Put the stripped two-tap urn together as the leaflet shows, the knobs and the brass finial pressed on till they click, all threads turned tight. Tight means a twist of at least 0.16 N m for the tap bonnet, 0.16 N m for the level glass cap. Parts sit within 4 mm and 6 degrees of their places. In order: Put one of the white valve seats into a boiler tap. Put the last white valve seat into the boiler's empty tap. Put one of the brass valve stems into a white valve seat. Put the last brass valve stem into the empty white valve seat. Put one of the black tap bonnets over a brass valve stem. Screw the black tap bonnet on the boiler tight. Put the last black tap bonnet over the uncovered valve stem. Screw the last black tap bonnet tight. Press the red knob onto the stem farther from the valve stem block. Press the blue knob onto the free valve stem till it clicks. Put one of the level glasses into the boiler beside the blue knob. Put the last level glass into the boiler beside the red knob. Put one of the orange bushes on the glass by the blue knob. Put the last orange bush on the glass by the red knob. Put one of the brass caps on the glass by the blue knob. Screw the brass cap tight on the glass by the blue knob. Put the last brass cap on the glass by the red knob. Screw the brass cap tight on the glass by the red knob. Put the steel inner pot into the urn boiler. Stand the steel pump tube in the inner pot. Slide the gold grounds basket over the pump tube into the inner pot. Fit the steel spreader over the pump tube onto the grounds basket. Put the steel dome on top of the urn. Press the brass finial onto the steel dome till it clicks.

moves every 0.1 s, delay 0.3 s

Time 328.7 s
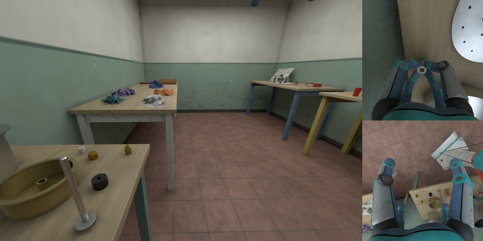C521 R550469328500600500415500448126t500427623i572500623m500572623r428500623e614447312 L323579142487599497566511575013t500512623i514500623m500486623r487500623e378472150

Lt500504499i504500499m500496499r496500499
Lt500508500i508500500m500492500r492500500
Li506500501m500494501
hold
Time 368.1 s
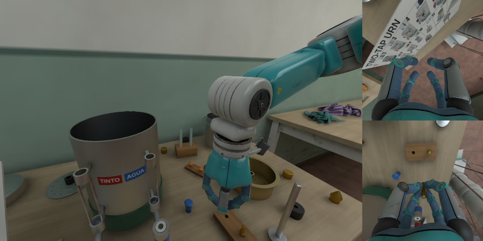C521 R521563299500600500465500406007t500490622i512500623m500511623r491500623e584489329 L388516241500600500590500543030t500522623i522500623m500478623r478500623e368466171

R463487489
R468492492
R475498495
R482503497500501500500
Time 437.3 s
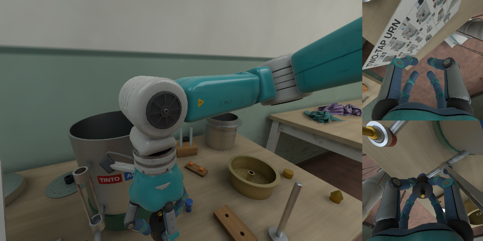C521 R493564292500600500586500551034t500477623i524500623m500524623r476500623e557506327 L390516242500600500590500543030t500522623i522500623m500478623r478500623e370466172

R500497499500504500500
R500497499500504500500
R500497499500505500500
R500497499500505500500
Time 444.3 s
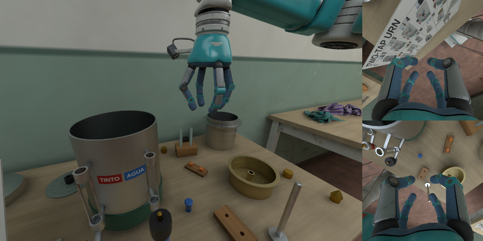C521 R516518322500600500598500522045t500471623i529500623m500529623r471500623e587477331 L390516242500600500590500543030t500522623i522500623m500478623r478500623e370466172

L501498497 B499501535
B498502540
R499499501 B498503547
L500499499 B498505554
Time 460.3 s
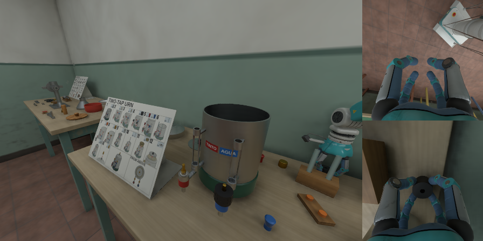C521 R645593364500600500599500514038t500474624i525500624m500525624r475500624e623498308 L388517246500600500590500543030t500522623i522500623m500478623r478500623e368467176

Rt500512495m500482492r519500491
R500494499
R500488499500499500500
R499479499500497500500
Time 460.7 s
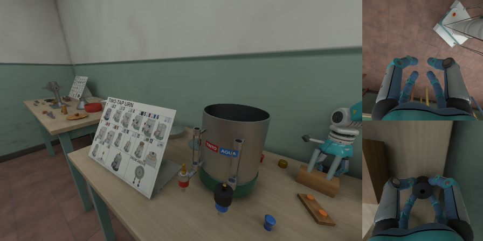C521 R645593364500600500599500514034t500476622i524500623m500523622r477500623e623498308 L388517246500600500590500543030t500522623i522500623m500478623r478500623e368467176

R498469498500496500500
R494459495500494500500
R488453492500491500500
R482450489500489500500
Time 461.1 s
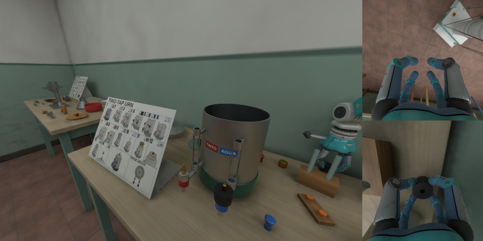C521 R645587363500600500599500517034t500476622i524500623m500523622r477500623e626493308 L388517246500600500590500543030t500522623i522500623m500478623r478500623e368467176

R476451486500488501500
R470453483500485501500
R465456480499482500500
R459458479499478500500
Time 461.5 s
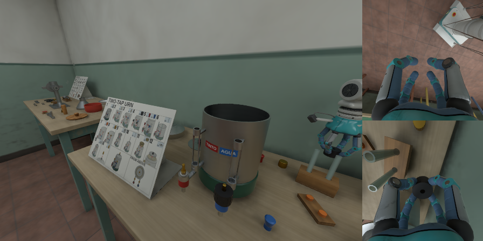C521 R639567360500600501595499530034t500476622i524500623m500523622r477500623e630472303 L388517246500600500590500543030t500522623i522500623m500478623r478500623e368467176

R455460479500475501500
R453462478500471501500
R451466478500468500500e495477484
R449469479500466500500
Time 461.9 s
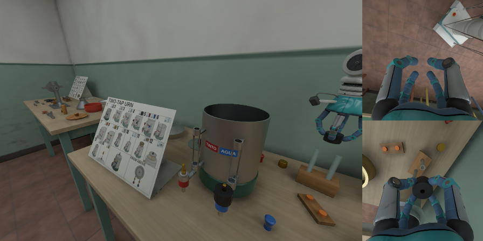C521 R622548351500600501582499557034t500476622i524500623m500523622r477500623e629451296 L388517246500600500590500543030t500522623i522500623m500478623r478500623e368467176

R448471480499463500500
R446473480499461500500
R444476482500460501500
R443478483500459501500
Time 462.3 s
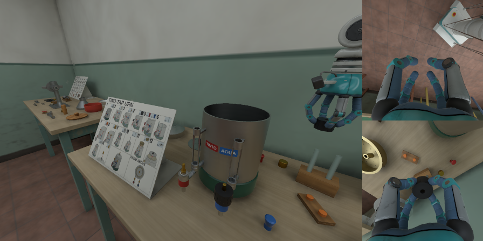C521 R600533342500600501544499590034t500476622i524500623m500523622r477500623e626439289 L388517246500600500590500543030t500522623i522500623m500478623r478500623e368467176

R443480483500459500500
R442483485500461500500
R443486487499464500500
R443489489499466500500e476570559
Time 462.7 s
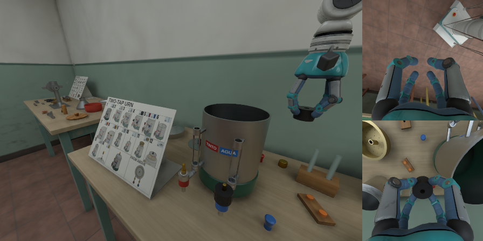C521 R575523334500600501483499599034t500476622i524500623m500523622r477500623e627441291 L388517246500600500590500543030t500522623i522500623m500478623r478500623e368467176

R442492490500468500500
R441496491500471500500
R442500492500474500500e442525541
R446505494500478500500e442514531
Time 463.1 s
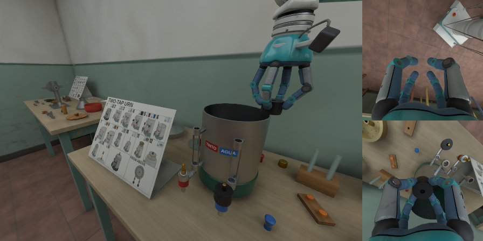C521 R545518328500600500430500571034t500476622i524500623m500523622r477500623e616473318 L388517246500600500590500543030t500522623i522500623m500478623r478500623e368467176

R449510495500481500500e448507523
R455516497500485501500e455506515
R462520499500488501500
R469527500500489501500i481499491m501482492r518499492
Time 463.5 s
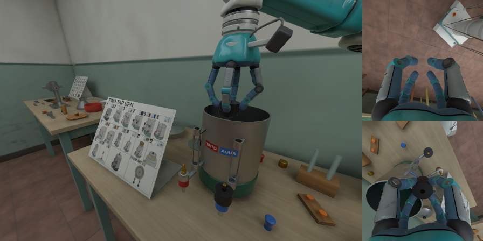C521 R524520326501600500411501546034t500476622i524500623m500523622r477500623e597480331 L388517246500600500590500543030t500522623i522500623m500478623r478500623e368467176

R474532501500490501500
R481536501500492500500
R487538501500493500500
R494533500501494501500
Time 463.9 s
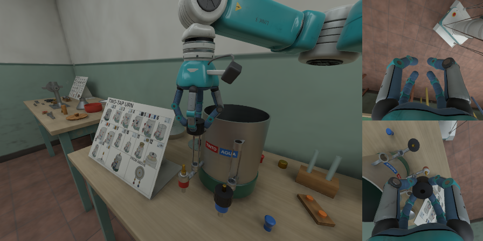C521 R508530321500600500404500529034t500476622i524500623m500523622r477500623e580485329 L387516241500600500591500542030t500522623i522500623m500478623r478500623e367466172

R498527500501495501500
R500518500
R500511500500499500500
R500504499
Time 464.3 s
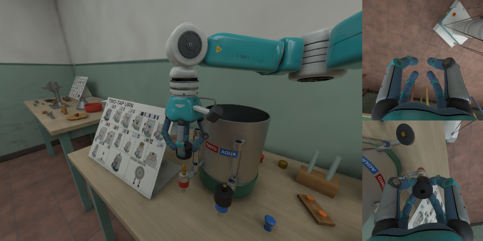C521 R503546321500600500402500518034t500476622i524500623m500523622r477500623e574494329 L387516241500600500591500542030t500522623i522500623m500478623r478500623e367466172

R501500499
hold
hold
hold
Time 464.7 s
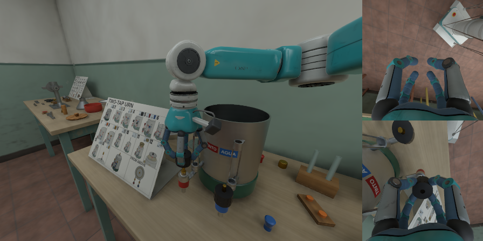C521 R503550321500600500401500517034t500476622i524500623m500523622r477500623e574497328 L387516241500600500591500542030t500522623i522500623m500478623r478500623e367466172

R500499500
R501501502
R501502503
R501502503
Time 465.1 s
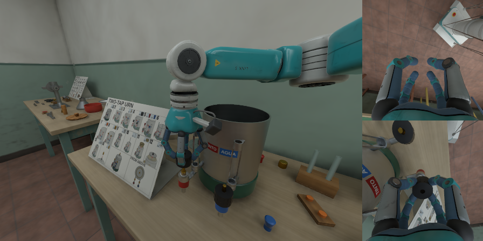C521 R503550321500600500401500517034t500476622i524500623m500523622r477500623e574497328 L387516241500600500591500542030t500522623i522500623m500478623r478500623e367466172

R501503503
R501503503
R501503502
R501504501
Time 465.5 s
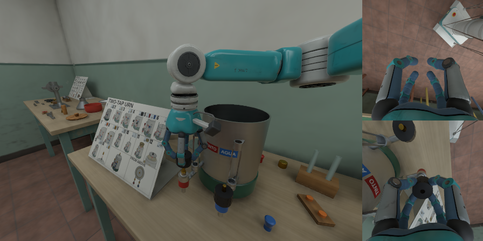C521 R503552323500600500401500517034t500476622i524500623m500523622r477500623e575497328 L387516241500600500591500542030t500522623i522500623m500478623r478500623e367466172

R501504500
R500504499i481499491m501482492r518499492
R500504499i481499491m501483492r518499492
R500504499i481499491m501483492r518499492
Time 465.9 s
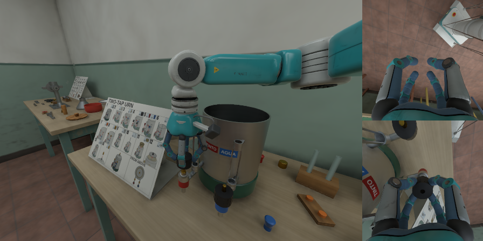C521 R503554324500600500401500517034t500476622i524500623m500523622r477500623e575498328 L387516241500600500591500542030t500522623i522500623m500478623r478500623e367466172

R500504499i481499491m501483492r518499492
R500504499i481499491m501483492r518499492
R500504499i481499491m501483492r518499492
R500503500i481499491m501483492r518499492
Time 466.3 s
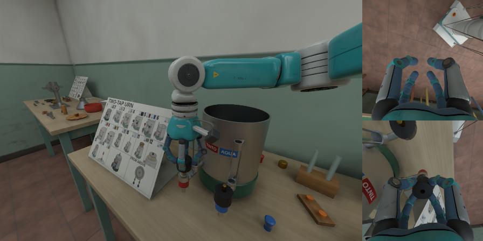C521 R503557324500600500401500517034t500476622i524500623m500523622r477500623e575499327 L387516241500600500591500542030t500522623i522500623m500478623r478500623e367466172

R501502500i481499491m501483492r518499492
R501502499i481499491m501483492r518499492
R501502499i481499491m501483492r518499492
R500502499i481499491m501483492r518499492
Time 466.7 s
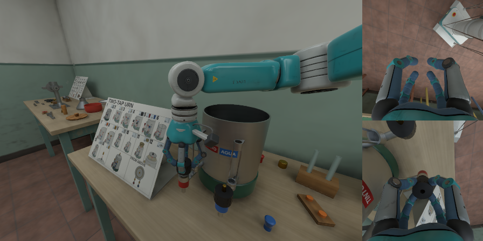C521 R503559324500600500401500517034t500476622i524500623m500523622r477500623e575500327 L387516241500600500591500542030t500522623i522500623m500478623r478500623e367466172

R500502500t500513494i481499491m501483492r518499492
R500502500i481499491m501483492r518499492
R501502499i481499491m501483492r518499492
R501502499i481499491m501483492r518499492
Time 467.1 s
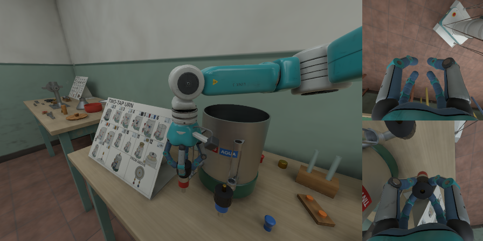C521 R503560324500600500401500517034t500476622i524500623m500523622r477500623e575501327 L387516241500600500591500542030t500522623i522500623m500478623r478500623e367466172

R500502500i481499491m501483492r518499492
R500502500i481499491m501483492r518499492
R500502499i481499491m501483492r518499492
R500502499i481499491m501483493r518499492
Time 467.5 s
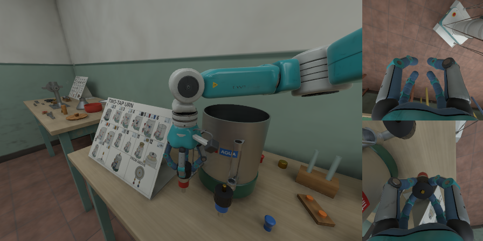C521 R503562324500600500401500517034t500476622i524500622m500523622r477500623e575502326 L387516241500600500591500542030t500522623i522500623m500478623r478500623e367466172

R500502499i481499491m501483493r518499492
R501502499i481499491m501483492r518499492
R501501499t500512495i481499491m501482492r518499492
R500498499i481499491m501482492r518499492
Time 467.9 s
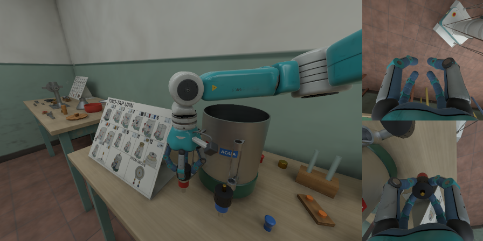C521 R503563324500600500401500517034t500476622i524500622m500523622r476500623e575502326 L387516241500600500591500542030t500522623i522500623m500478623r478500623e367466172

Ri481499491m501482492r518499492
Ri481499491m501482492r518499492
Ri481499491m501482492r518499492
Ri481499491m501482492r518499492
Ri481499491m501482492r518499492
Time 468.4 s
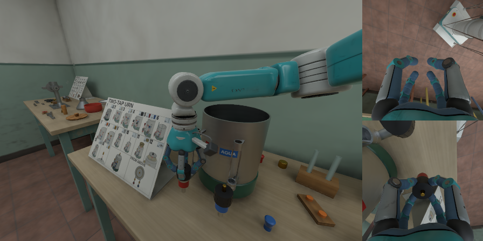C521 R503563324500600500401500517034t500476622i523500622m500524622r476500623e575502326 L387516241500600500591500542030t500522623i522500623m500478623r478500623e367466172

R501499499500504500500i481499491m501482492r518499492
R501500499500514500500i481499491m501482492r518499492
R501500499500526500500i481499491m501482492r518499492
R501500499500537500500i481499491m501482492r518499492
R501500499500543500500i481499491m501482492r518499492
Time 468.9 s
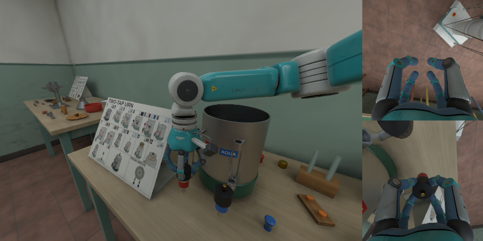C521 R503563324500600500402500522034t500476622i523500622m500524622r476500623e575503326 L387516241500600500591500542030t500522623i522500623m500478623r478500623e367466172

R501500499500545500500i481499491m501482492r518499492
R500500499500547500500i481499491m501482492r518499492
R501500499500547500500i481499491m501482492r518499492
R501500499500546500500i481499491m501482492r518499492
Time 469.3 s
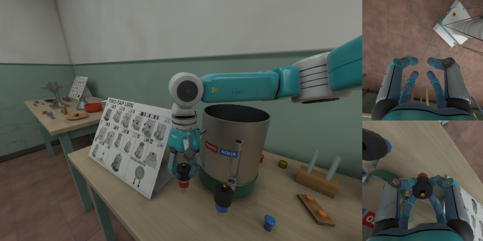C521 R503564324500600500436500577034t500476622i523500622m500524622r476500623e575506325 L387516241500600500591500542030t500522623i522500623m500478623r478500623e367466172

R500500499500546500500i481499491m501482492r518499492
R500499499500547500500i481499491m501482492r518499492
R501499499500547500500i481499492m501482492r518499492
R500500499500547500500i481499491m501482492r518499492
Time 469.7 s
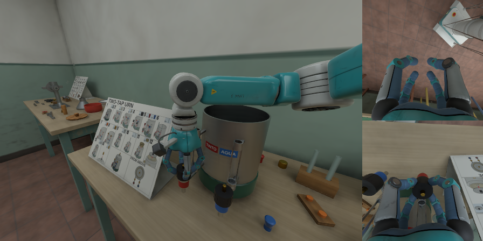C521 R503564324500600500494500600034t500476622i523500622m500524622r476500623e575509323 L387516241500600500591500542030t500522623i522500623m500478623r478500623e367466172

R500500499500547500500i481499491m501482492r518499492
R500500499500547500500i481499491m501482492r518499492
R500499499500547500500
R500499499500546500500
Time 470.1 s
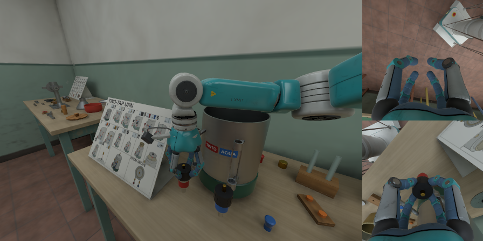C521 R503564324500600500561499579034t500476622i524500622m500524622r476500623e575514321 L387516241500600500591500542030t500522623i522500623m500478623r478500623e367466172

R500500499500547500500
R500500500500547500500
R500499500500547500500
R500499500500547500500i481499492m501482492r518499492
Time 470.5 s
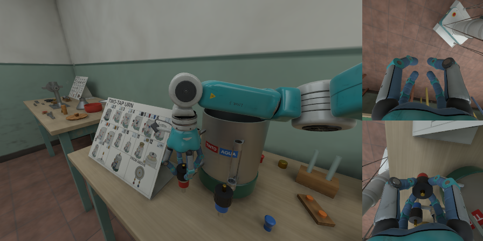C521 R503564324500600500598500521034t500476622i524500622m500524622r476500623e574519318 L387516241500600500591500542030t500522623i522500623m500478623r478500623e367466172

R500500500500546500500
R500499500500542500500
R500499500500532500500
R500500500500521500500
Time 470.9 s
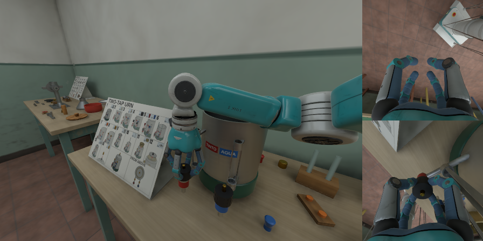C521 R503564324500600500588500452034t500476622i523500622m500524622r476500623e573524315 L387516241500600500591500542030t500522623i522500623m500478623r478500623e367466172

R500500500500516500500
R500500500500511500500
R500500500500506500500
hold
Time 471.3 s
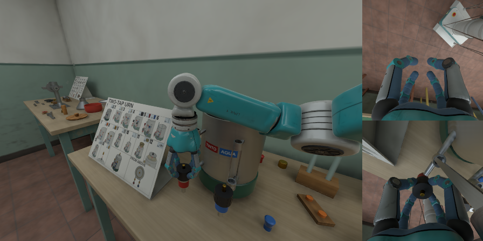C521 R503564324500600500559500419034t500476622i524500622m500524622r476500623e572528312 L387516241500600500591500542030t500522623i522500623m500478623r478500623e367466172

hold
Rt500508497i487499495m501488496r512499496
Rt500502499i497500499m500497499r503500499
Rt500499500i501500500m500501500r499500500
